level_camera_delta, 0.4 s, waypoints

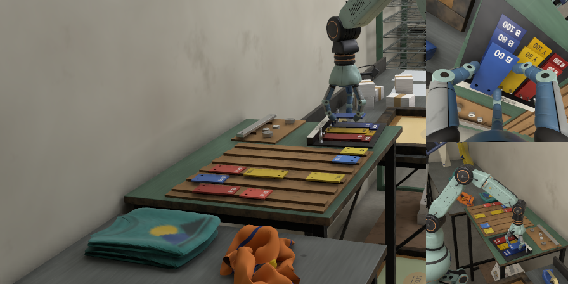R 354 510 2011, 1 100 -2, -37 -2 -93, 63, tips 0 -42 147, 32 20 146, -33 20 146. Base. Camera 559, -2 27 96, 100 7 0

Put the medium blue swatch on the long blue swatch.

R500505500501499500485t500506499i500496500m500497500 B500500500
